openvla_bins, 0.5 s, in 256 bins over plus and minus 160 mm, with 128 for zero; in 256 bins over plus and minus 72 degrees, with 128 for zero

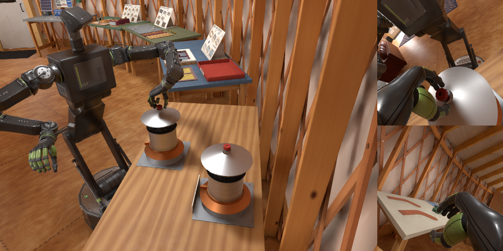R -529 165 1008, 35 90 -24, -1 -25 -97, 42, tips 15 18 124, 21 75 125, 4 75 125, -12 75 122, -28 77 109. L -149 -102 1362, 6 85 52, 96 10 -26, 38, tips 15 -20 124, 24 -73 125, 6 -74 125, -10 -40 66, -22 -39 60. Base. Camera 943, -4 -85 -53

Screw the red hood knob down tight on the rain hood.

128 128 128 128 128 128 111 128 128 128 128 128 128 128 128 128 128 128 128 128 128 128 129 126 128 123 39 74 101 128 128 128 128 128 128 128 128 128 128 128 128 128 128 128 128 128 128
